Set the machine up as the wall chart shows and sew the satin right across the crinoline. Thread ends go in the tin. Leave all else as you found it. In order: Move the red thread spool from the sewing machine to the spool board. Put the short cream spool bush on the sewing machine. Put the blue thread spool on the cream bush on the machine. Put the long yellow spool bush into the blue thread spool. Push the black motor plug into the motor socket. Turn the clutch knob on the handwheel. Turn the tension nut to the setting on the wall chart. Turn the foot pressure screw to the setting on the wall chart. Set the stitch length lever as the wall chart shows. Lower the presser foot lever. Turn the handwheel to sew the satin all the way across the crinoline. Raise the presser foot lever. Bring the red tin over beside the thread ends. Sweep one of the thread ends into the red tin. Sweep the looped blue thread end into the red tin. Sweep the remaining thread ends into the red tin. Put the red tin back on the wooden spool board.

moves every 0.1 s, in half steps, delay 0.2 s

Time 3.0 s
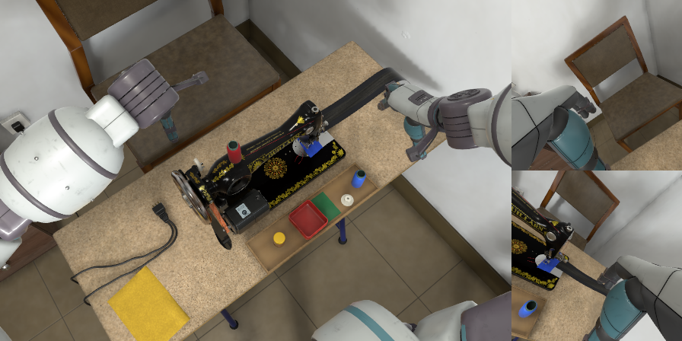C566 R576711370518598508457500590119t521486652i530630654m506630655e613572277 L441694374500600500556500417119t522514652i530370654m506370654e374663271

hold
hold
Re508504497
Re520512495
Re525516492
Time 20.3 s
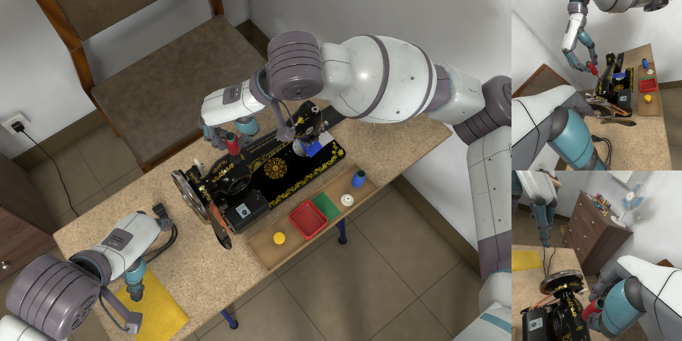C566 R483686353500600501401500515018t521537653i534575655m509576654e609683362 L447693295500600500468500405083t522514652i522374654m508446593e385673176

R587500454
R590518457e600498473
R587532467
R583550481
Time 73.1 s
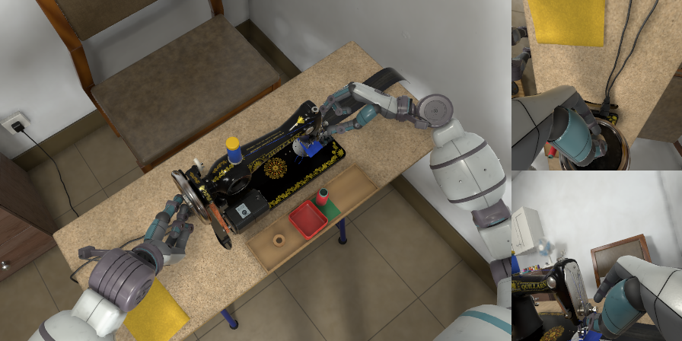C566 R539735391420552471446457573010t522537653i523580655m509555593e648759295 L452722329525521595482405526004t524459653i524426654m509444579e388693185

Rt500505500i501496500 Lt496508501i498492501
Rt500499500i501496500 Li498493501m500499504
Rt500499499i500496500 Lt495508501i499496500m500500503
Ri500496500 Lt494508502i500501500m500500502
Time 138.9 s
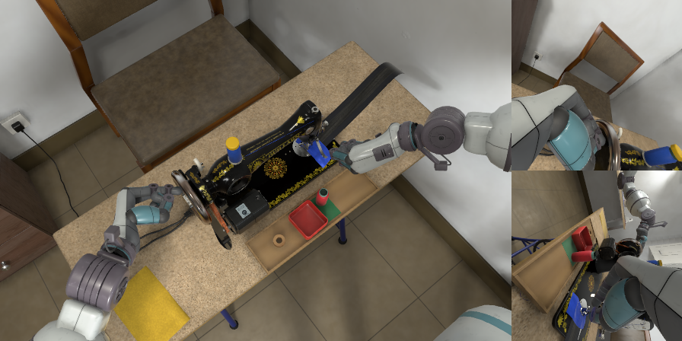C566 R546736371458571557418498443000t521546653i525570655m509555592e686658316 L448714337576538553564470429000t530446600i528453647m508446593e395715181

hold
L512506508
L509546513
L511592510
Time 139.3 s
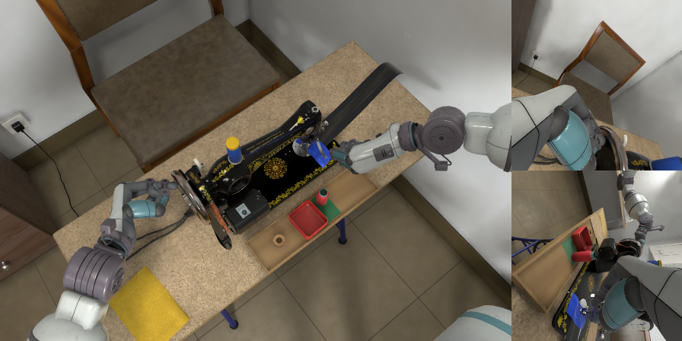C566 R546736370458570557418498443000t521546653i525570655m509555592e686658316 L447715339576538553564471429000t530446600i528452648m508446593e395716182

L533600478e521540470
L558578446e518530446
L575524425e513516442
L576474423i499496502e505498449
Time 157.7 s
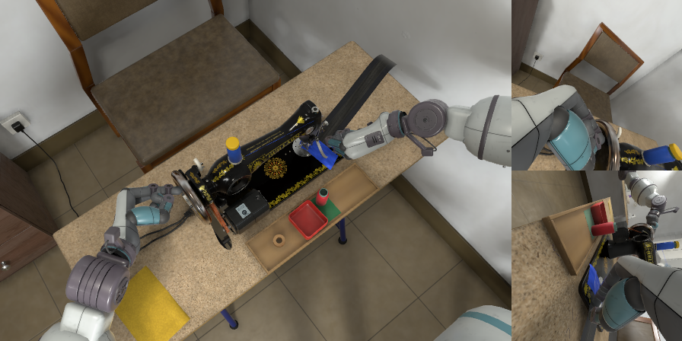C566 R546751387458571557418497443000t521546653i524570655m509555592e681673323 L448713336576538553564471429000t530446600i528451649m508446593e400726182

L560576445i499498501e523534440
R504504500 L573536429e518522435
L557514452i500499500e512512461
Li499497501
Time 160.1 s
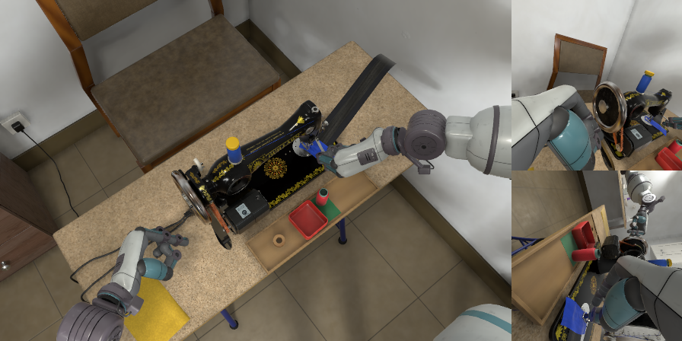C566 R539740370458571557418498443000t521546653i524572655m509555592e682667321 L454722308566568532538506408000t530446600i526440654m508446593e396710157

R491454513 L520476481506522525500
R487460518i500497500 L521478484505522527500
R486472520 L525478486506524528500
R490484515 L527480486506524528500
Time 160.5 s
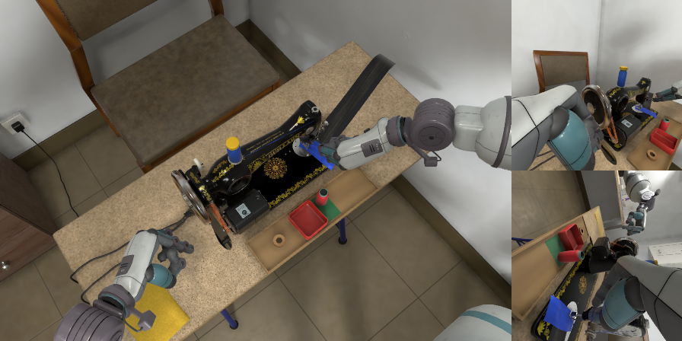C566 R538729371458571557418498443000t521546653i524570655m509555592e683664320 L457717303555579525520517404000t530446600i526440654m508446593e394705158

R498496504 L526484488505522527500
R508500488i500501500 L527488491505522527500
R516502477 L528488494506522528500
R524500465498500499500i500502500 L531490495506524528500
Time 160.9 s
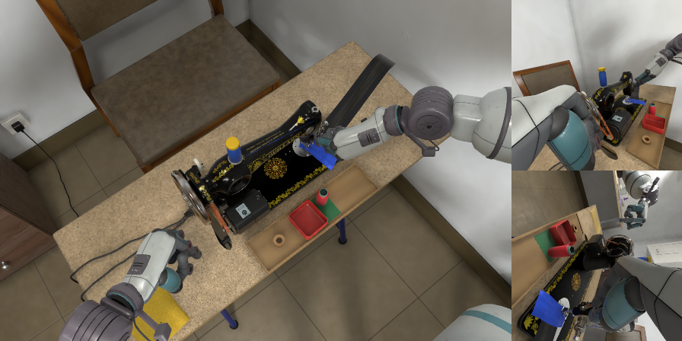C566 R537726374458571557418497442000t521546653i525568655m509555592e682667321 L462713300541589521499524403000t530446600i526440654m508446593e392703162

R528498460494500495500 L533494496506524528500
R527492462490500493500 L531496500506522528500
R522488469490500493500 L533498501505522527500
R512492484494500495500 L536500504505522527500e495494551
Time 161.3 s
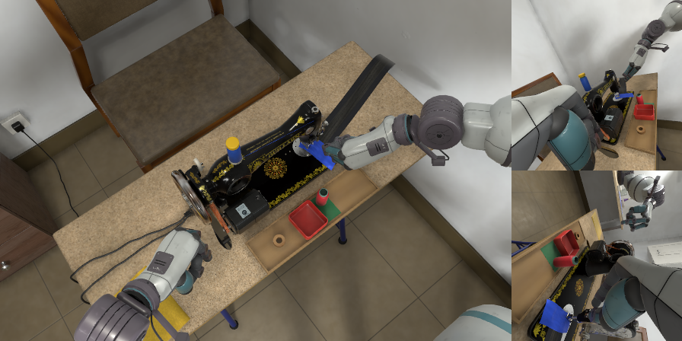C566 R541725367459573555418498443000t521546653i525570655m509555592e685657317 L468712298525595520477526406000t530446600i526440654m508446593e391702170

R504498495 L537504507506522528500
L538506510506524528500
L539508510506524528500
L539508510506522528500
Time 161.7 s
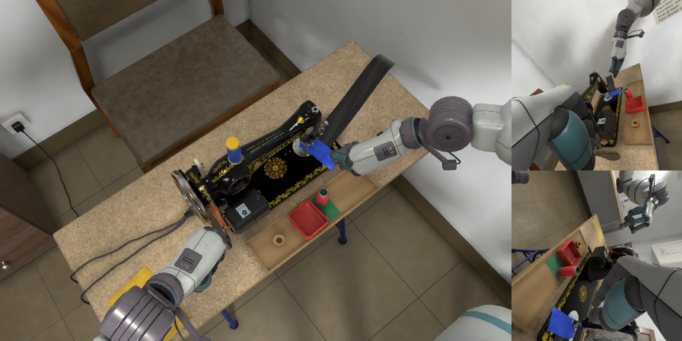C566 R545724362462577552418498443000t521546653i524570655m509555592e686652315 L475712299508597522456523413000t530446600i526440654m508446593e390702181

L540508509506522528500
L540508509506522528500
L539510510506522525500
L538510514506522525500
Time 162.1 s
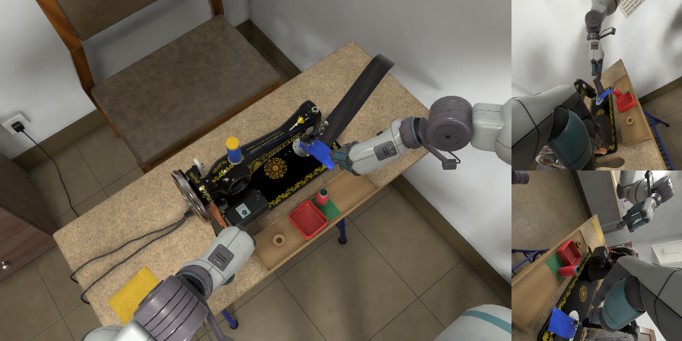C566 R545724363462577552418498443000t521546653i524570655m509555592e686652315 L483714302491596527438516423000t530446600i526440654m508446593e391703195

L535510515506522528500
L531508513506518523500
L524504510504514515500
L512502503500508509500
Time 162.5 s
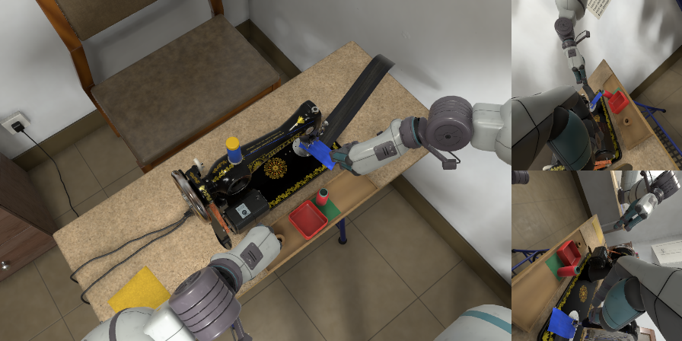C566 R545724363462577552418498443000t521546653i524570655m509555592e686652315 L490716305477591534424505436000t530446600i526440654m508446593e394702209

L504500502501502503500
L500500500
hold
hold
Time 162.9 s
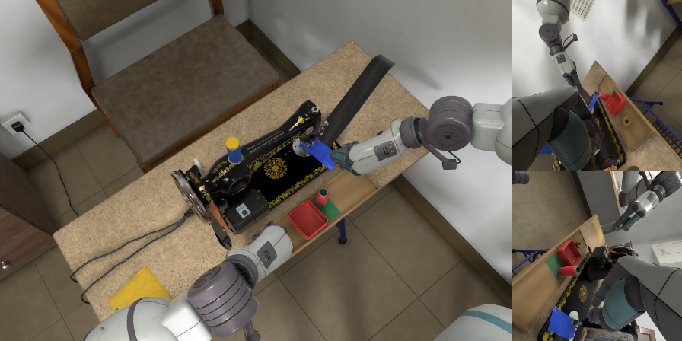C566 R545724363462577552418498443000t521546653i524570655m509555592e686652315 L494717306472588538419500441000t530446600i526440654m508446593e395702215

Rt500494502i500509502m500500505
Rt499476504i501527504m499504525
Rt500458502i504542502m498530551
Rt501453498i506540499m499558553
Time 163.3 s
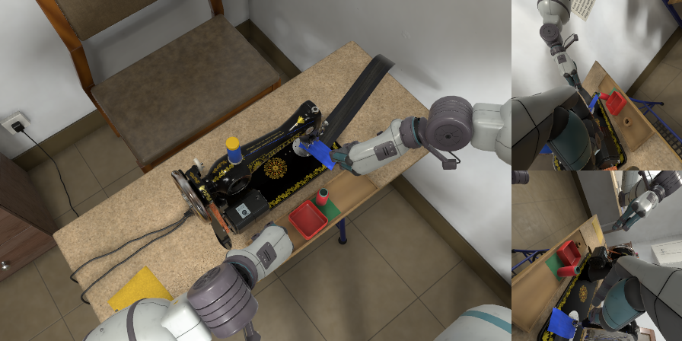C566 R545724363462577552418498443000t521545653i524572656m509554594e686652315 L494717306472588538420500441000t530446600i526440654m508446593e395702215

Rt501464496i507534495m500569535
Rt500478496i506520496m503548512
Rm502524501
Rt500496499
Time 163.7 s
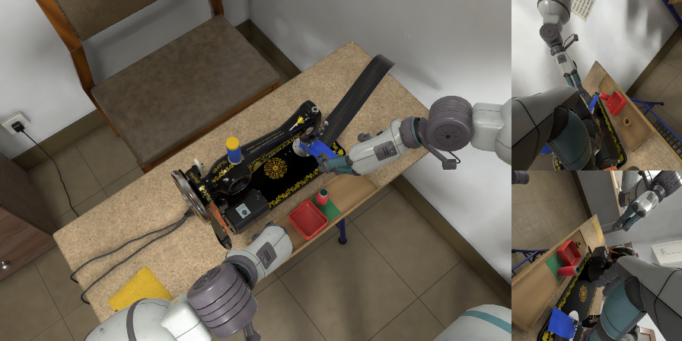C566 R545724363462577552418498443107t522493654i531624656m507616655e686652315 L494717306472588538420500441000t530446600i526440654m508446593e395702215

Li499500500
Lt500498507i499490503m500500505
Lt497510535i499472505m499498524
Lt494539552i502448503m499473550
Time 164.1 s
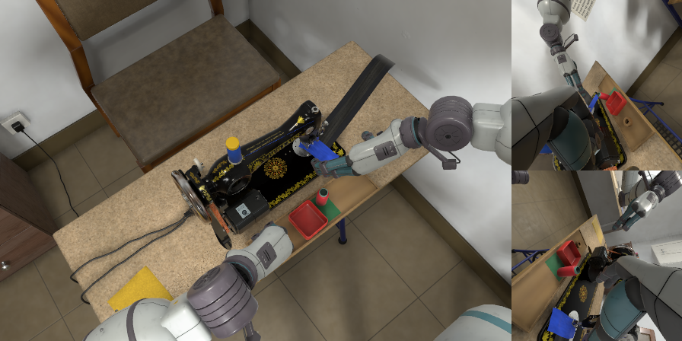C566 R545724363462577552418498443119t521486652i534630653m509630655e686652315 L494717306472588538420500441000t530446600i526439654m508446593e395702215

Lt493562543i505443498m500434553
Lt495556520i507461497m502436535
Li507479496m502456511
Lt499514498i504489497m501478501
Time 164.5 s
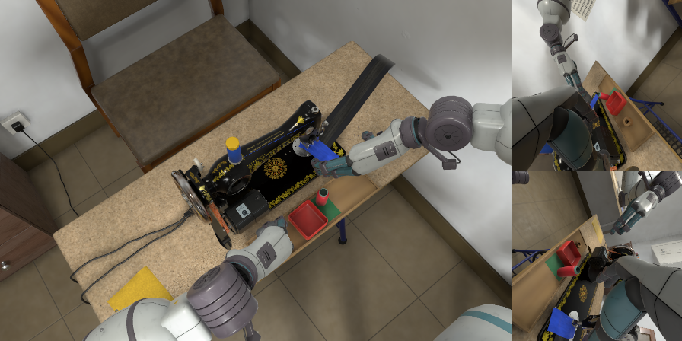C566 R545724363462577552418498443119t522486652i534630653m509630655e686652315 L494717306472588538420500441074t523490654i528386658m507404651e395702215

Lt500506498
Lt500504499
hold
Rt500501500i500494501m500498500
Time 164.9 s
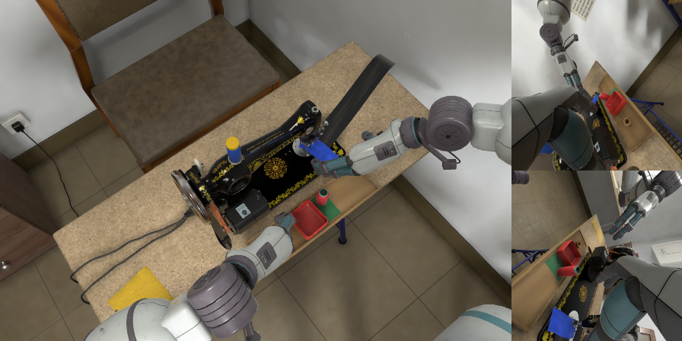C566 R545724363462577552418498443119t522486652i534630653m509630655e686652315 L494717306472588538420500441119t522513652i533371654m509371655e395702215

R504500497495508502500t500504501i500491501m500495500
R506502496490518502500t500506501i500493501
R512506495486530502500t500507501m500495500e503474490
R516506495481538502500t500504501m501500500
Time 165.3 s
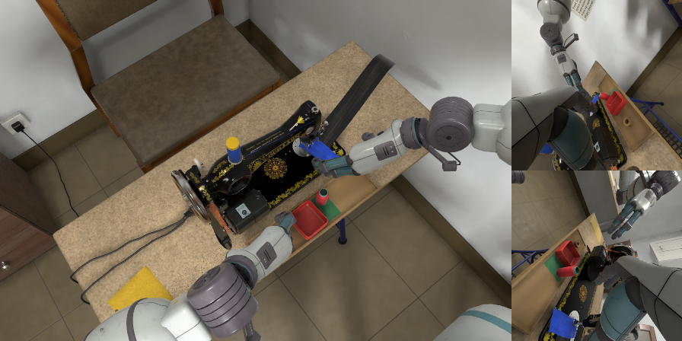C566 R545724362464578551415496447115t522489652i534622654m509627654e686652314 L494717306472588538420500441119t522514652i533370654m509370655e395702215

R517504493481538502500t500506501i500497500m500497500
R515504492481538502500t499501500i500499500e503480488
R513506491480538504500t500502500i500499500m500498500e508500488
R516506495479540503500t500498499i500502500m500498500e510510489
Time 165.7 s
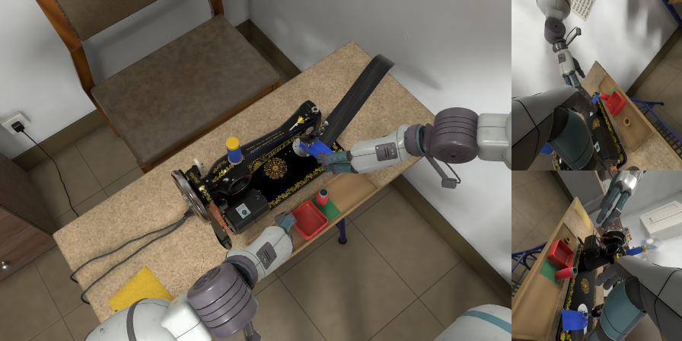C566 R549726361477584549405490472105t522496654i534620655m509624654e687645312 L494717306472588538420500441119t522514652i533370654m509370655e395702214

R519506494476546504500e510514489
R520506492476550504500t500499500e510516489
R520506492474550503500e508516493
R519508494474550503500
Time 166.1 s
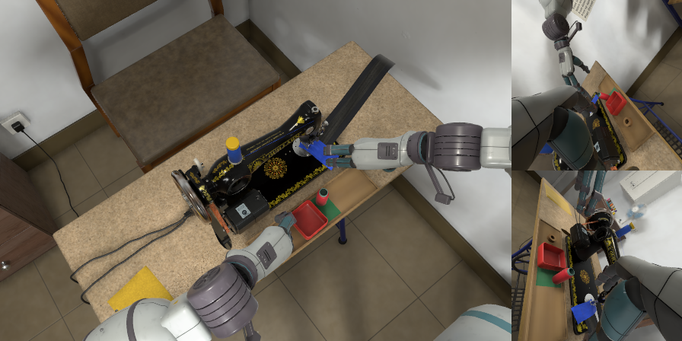C566 R553728359488591539401485507106t522495653i534621655m509621654e689646310 L494717306472588538420500441119t522514652i533370654m509370655e395702214

R517506497479544503500
R514508498483536503500
R513510500484532501500
R513514502484530501500
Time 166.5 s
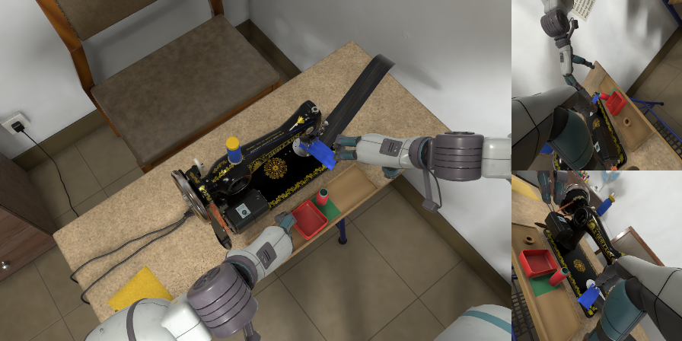C566 R558729357497597524410487542106t522495653i534621655m509621654e690649309 L494717306472588538420500441119t522514652i533370654m509370655e395702214

R511520501484530501500
R508528497484532501500
R504540497484532501500
R501550498486528502500
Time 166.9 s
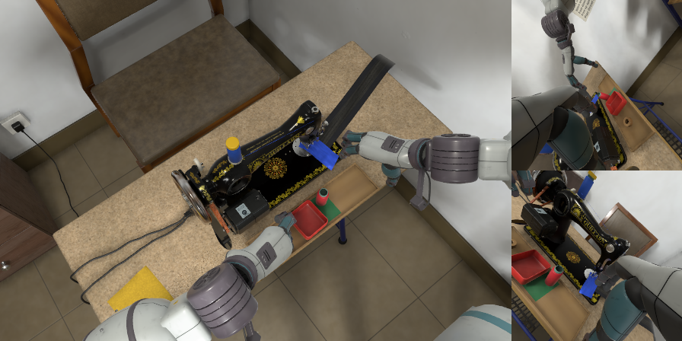C566 R560733357500599512423492564106t522495653i534621655m509621654e689651310 L494717306472588538420500441119t522514652i533370654m509370655e395702215

R499550502488524501500
R499540502491518500500
R499524502496510500500
R499510502
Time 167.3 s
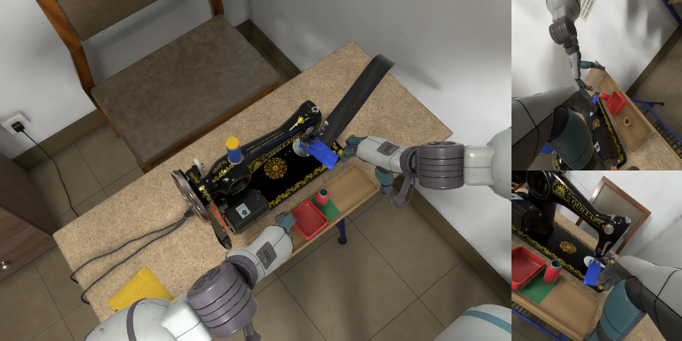C566 R561743356500600501438499578106t522495653i534621655m509621654e687658315 L494717306472588538420500441119t522514652i533370654m509370655e395702215

R500504500500502500500
hold
R500500500
hold
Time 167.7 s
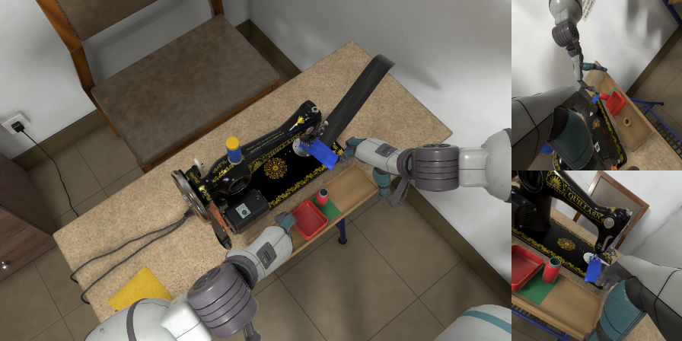C566 R561746356500600500441500581106t522495653i534621655m509621654e686660316 L494717306472588538420500441119t522514652i533370654m509370655e395702215

R500502500
R498518499
R497536501
R497540501
R500532500
R501518498
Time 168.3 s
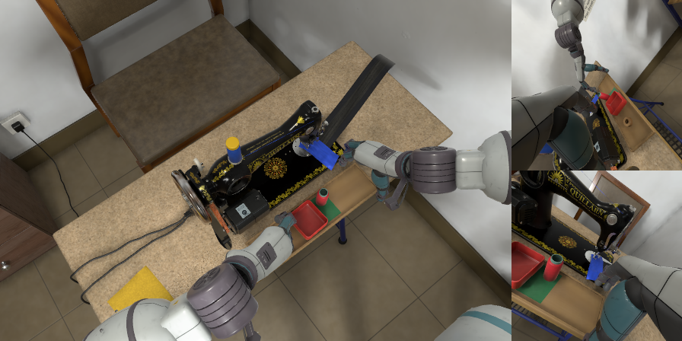C566 R560750356500600500441500581106t522495653i534621655m509621654e685662317 L494717306472588538420500441119t522514652i533370654m509370655e395702214

hold
hold
hold
Rt500501500i500499500m500498500
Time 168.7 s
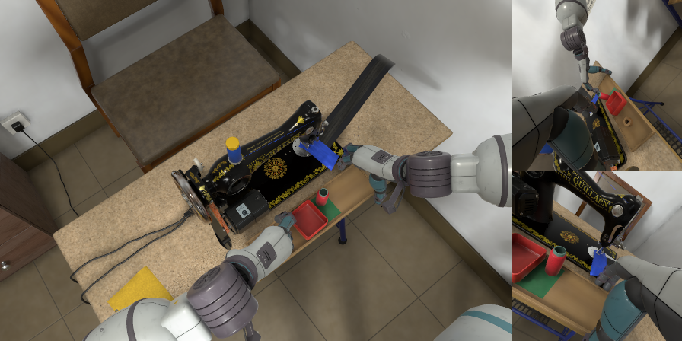C566 R560754356500600500441500581106t522495653i534621655m509621654e684664318 L494717306472588538420500441119t522514652i533370654m509370655e395702215

Rt500504500i500495500m500495500
Rt500508500i500492500
Rt500504500i500496500m500495500
Rt500504500i500502500m500495500
Rt499503500m500495500
Ri500497500m500499500
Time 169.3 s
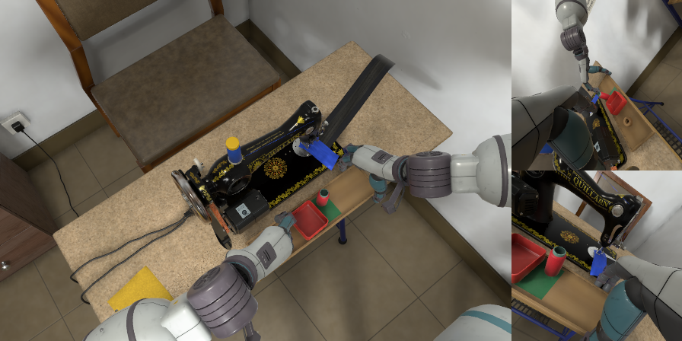C566 R560754357500600500441500581095t522501654i534616655m509617654e684664318 L494717306472588538420500441119t522514652i533370654m509370655e395702215

Rt500509500i500492500m500496500
Rt501516501i500489501m500492500
Rt501517501m500491500
Rt501518500i499490500m500489499
R496492498
R492486494m500490500
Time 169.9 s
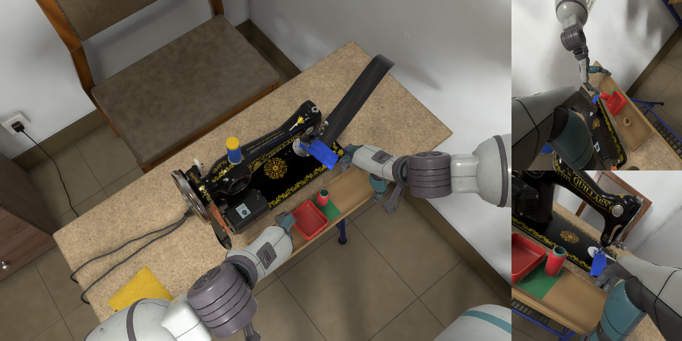C566 R560754356500600500441500581090t522504654i534614655m509615654e684664318 L494717306472588538420500441119t522514652i533370654m509370655e395702215

R482488487i500491501
R475496483
R481506489t501516501i500492501m500492500
R492512494
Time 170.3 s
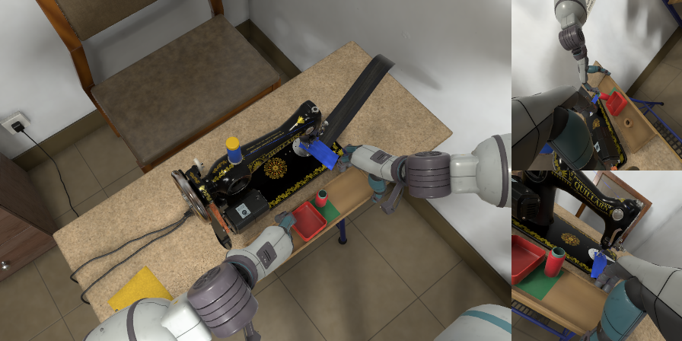C566 R559752355500600500441500581090t522503653i533614654m509614654e684665319 L494717306472588538420500441119t522514652i533370654m509370655e395702215

R499510497t501517500
Rt501518500i499491500m500491499
hold
Rt501518500
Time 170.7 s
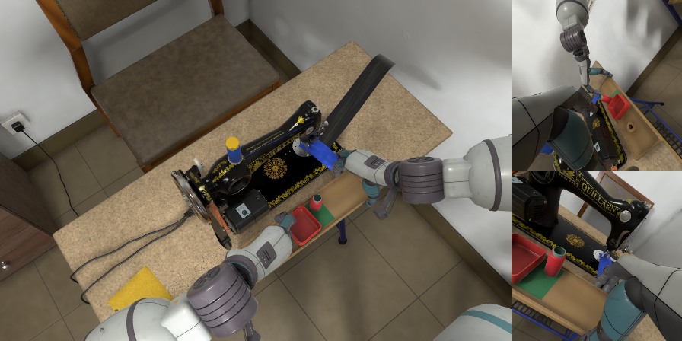C566 R556754353500600500441500581090t522503654i534614655m509614654e682669321 L494717306472588538420500441119t522514652i533370654m509370655e395702215

Rt501514501i500493501m500493500 Lt500494502i500502501m500502500
R500500500t500505500i500498500m500498500 Lt500490502i500505501m500505500
Rt500499500i500501500m500501500 Lt500488501i500508501m500508500
Lt500488500i501509500m500510500
Ri500501500m500501500 Lt499491500i501510500m500511500
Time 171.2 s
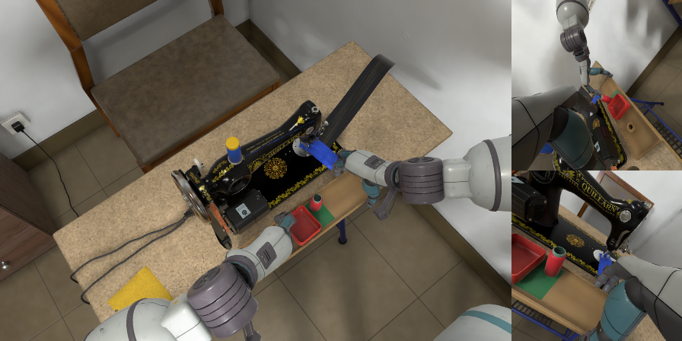C566 R556754353500600500441500581090t522503654i534614655m509614654e682669321 L494717306472588538420500441116t522509653i533373654m509372655e395702215

Rt500499500i500501500m500501500 Lt499497500i500510500m500511500
Rt500498500i500503500m500504500 Lt500496500i500504500m500504500
Rt500496500i500504500m500505500 Li500504500m500504500
Rt500497500 Lt500498500i500500499m500501500
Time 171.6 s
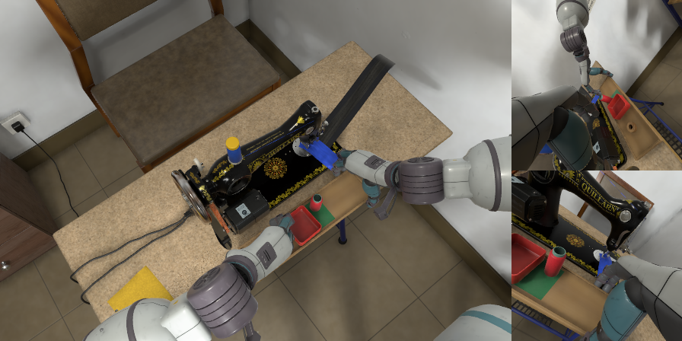C566 R556754353500600500441500581094t522501653i534615654m509615654e682669321 L494717306472588538420500441091t521497654i534386655m509385655e395702215

Rm500502500 Lt500490500i500505500m500507499
Lt500499500i500501500m500502500
Lt500495500i500504501m500503500
R500498500t500501500 Lt500504500i500499500m500499500
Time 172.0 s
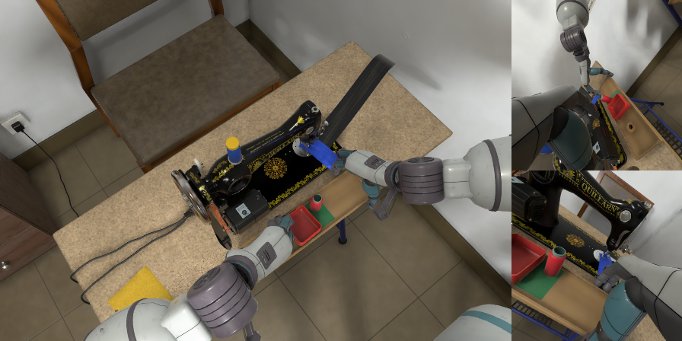C566 R556754353500600500441500581102t522497653i534619654m509620654e682669321 L494717306472588538420500441084t521493654i534389654m509389655e395702215

R500480500
R502460501500498500500t500500501 Li500499500
R510450507500492500500t500499500
R519450511500484500500 L502502501
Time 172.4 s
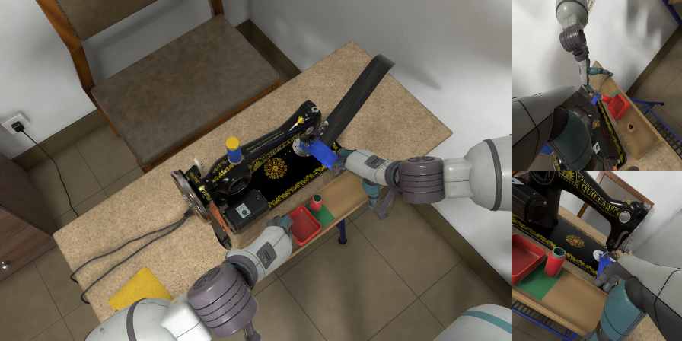C566 R556752353500600500441500581101t522498653i534619654m509620654e683668321 L494717306472588538420500441081t521492654i534390655m509391654e395702215

R532460520499476502500 L517508506
R542474527499470502500m500499500e528436452 L539516512500498500500e518510545
R548480530501466503500 L561524517
R548482530500466504500 L575532519499498502500
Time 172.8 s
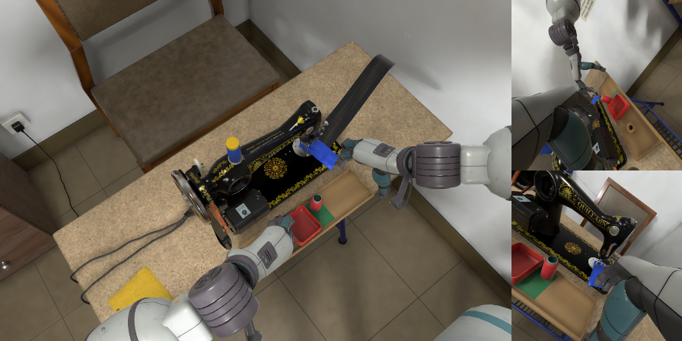C566 R560742356500600500432500573102t522497653i534619654m509620654e687657315 L495717307473588538420500441082t521493654i534390655m509391654e396703216

R546480529500468504500 L582536520500496500500
R544480528499468502500 L583534521500496500500
R544482528499468502500 L575538524
R543482530500468504500 L565544527502498501500
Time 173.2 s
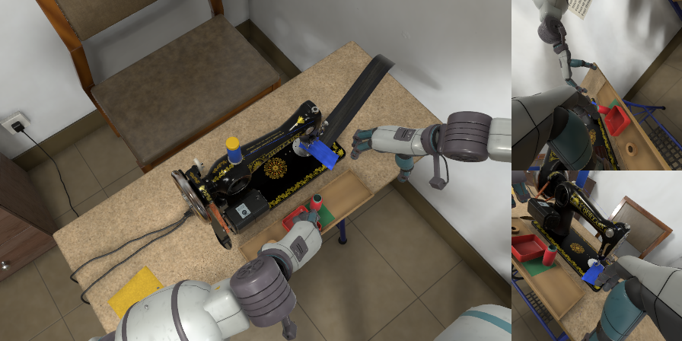C566 R570738362498600501416498554102t522497653i534619654m509619654e691644306 L510724311471589537421500439082t521493654i534391655m509391654e405709233

R543482530501468503500 L544552528
R544480528501468503500 L525556530e523530507
R535482524499470502500 L509550527e511522496
R529486519499476502500 L502536519e504518491
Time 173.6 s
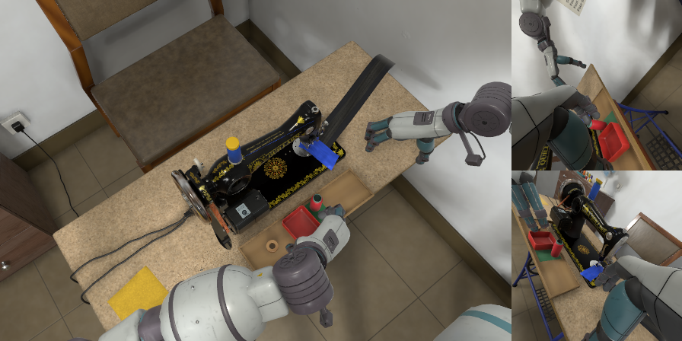C566 R579733368496600502405496532102t522497653i534619654m509619654e692640301 L524733316470588536422499437082t521493654i534390655m509390654e416717245

R517494511500486500500 L499524511e502512492
L500510504
hold
R500500500498500499500 L499500502
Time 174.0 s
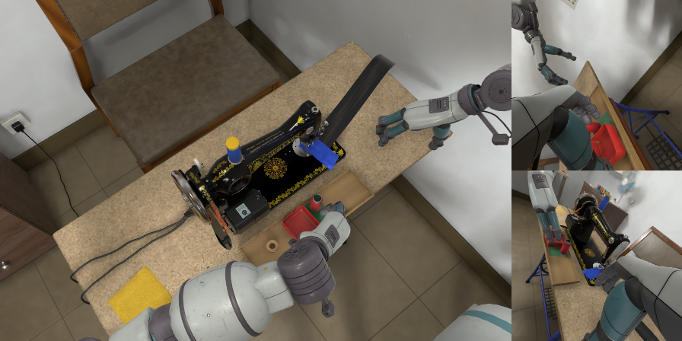C566 R586730373494600502401494515102t522497653i534619654m509619654e694644300 L525742321470588536422500437082t521493654i534391655m509390654e418721244

hold
hold
hold
Rt513508502i500507498m500503500
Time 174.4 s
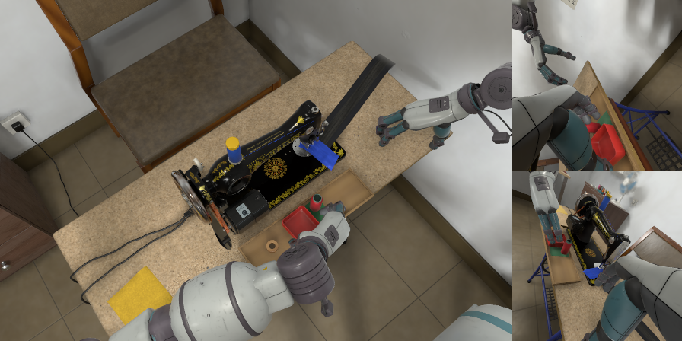C566 R586730372495600501401495515102t522497653i534619654m509619654e694644301 L525742321470588537422500437082t521493654i534391655m509390654e418721244

Rt550536497i502526491m500519500
Rt570569478i502540482m499537494
Rt556594454i502540477m497559477
Rt507598442i502533474
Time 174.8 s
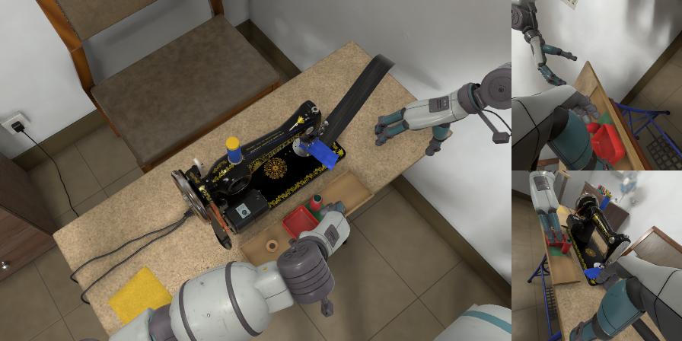C566 R586730372495600501401495515097t554515655i535636650m509631655e694644301 L525742321470588537422500437082t521493654i534391655m509390654e418721244

Rt483567456m498527483
Rt478533478i501507493m499510491
Rt487508497i501496504m499500500
Rt494494510i502485514m500452525
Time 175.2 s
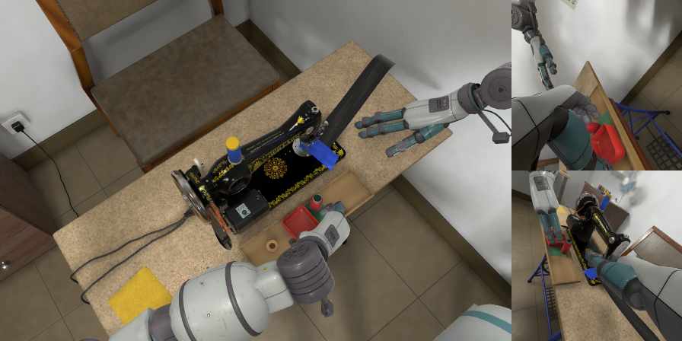C566 R586730372495600501401495515037t583622594i537675622m506684632e694644301 L525742321470588537422500437082t521493654i534391655m509390654e418721244

Rt488484520i503478518m501387511
Rt479476522i503474519m502373456
Rt474479514i502481512m501416430
Rt479486506i501489506m501473445
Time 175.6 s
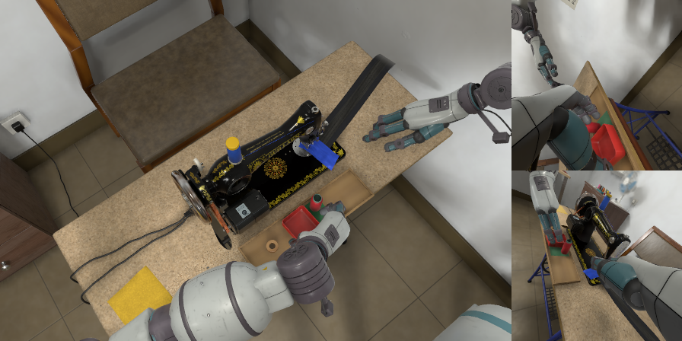C566 R586730372495600501401495515000t569615607i540657638m507603654e694644301 L525742321470588537422500437082t521493654i534391655m509390654e418721244

Ri499490505
Rt497496501m500500492
Rt500497502m500501494 L500502500
Rt500498501 L496516503500502500500
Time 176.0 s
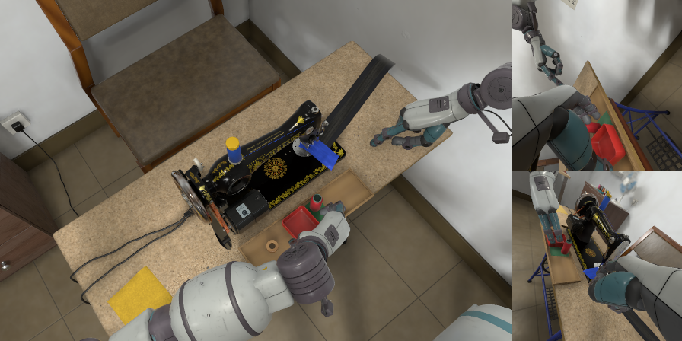C566 R586730372495600501401495515000t544598616i541640648m508549586e694644301 L525742321470588537422500437082t521493654i534391655m509390654e418721244

Rt500499500 L491534509500504500500
L490542511500504500500
L491538509
L496522505
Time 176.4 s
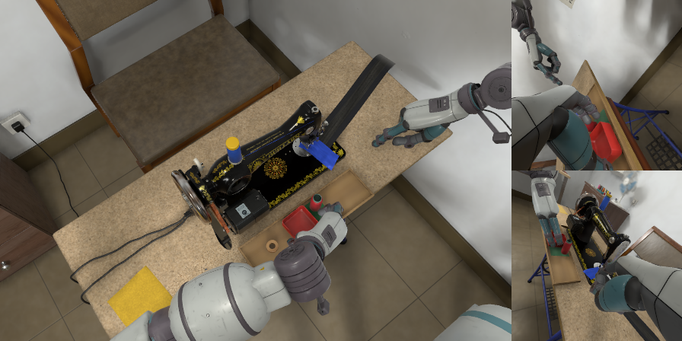C566 R586730372495600501401495515000t544596617i540636650m508550581e694644301 L524747323471588537421500439082t521493654i534391655m509390654e418723242

L499508502
hold
hold
Lm500501500
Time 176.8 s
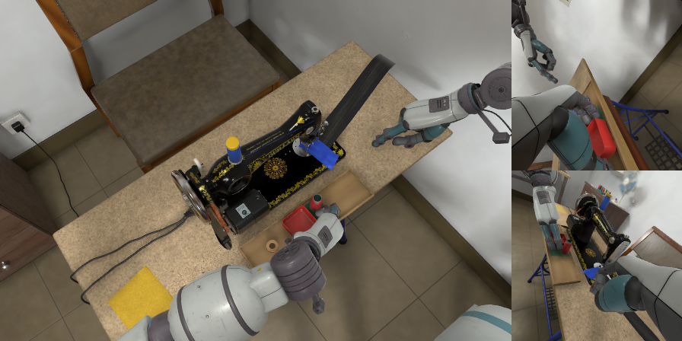C566 R586730372495600501401495515000t544596617i540636650m508550581e694644301 L524751324472588538421500439082t521493654i533391655m509390654e417725240

Lt500497499i500503499m500505500
Lt500494499i500506499m500508500
Lt500491500i500510500m500505500
Lt500495500i501506500m500505500
Lt500495500i501506500m500504500
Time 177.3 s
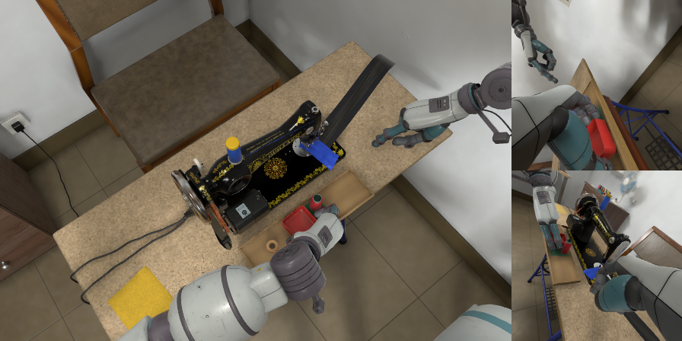C566 R586730372495600501401495515000t544596617i540636650m508550581e694644301 L524751324472588538421501439074t522489653i533393654m509396654e417725239

Lt500501500i501505500m501500500
hold
Lt500498500i500502500m500501500
Lt500492499i500504500m500505499
Lt500486499i500507500m499507499
Lt500486499i500508500m500508499
Lt500486499i500509500m500509499
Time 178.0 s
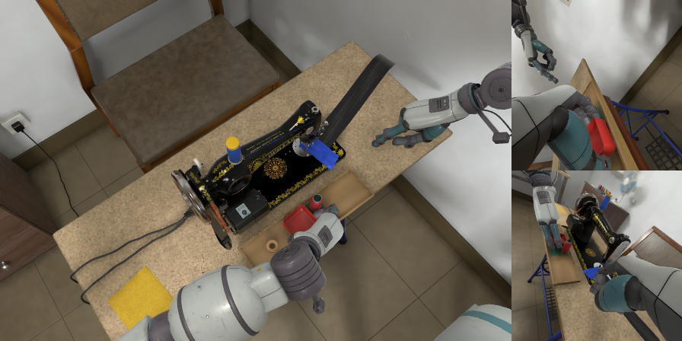C566 R586730372495600501401495515000t544596617i540636650m508550581e694644301 L524751324472588538421501439067t522485653i533396654m509398654e417725239

L502486496t500487499
L509466491499502502500i500509500
L534468472501504503500e513488529
L561484452505506504500e530508535
L580498446506506505500e547524541
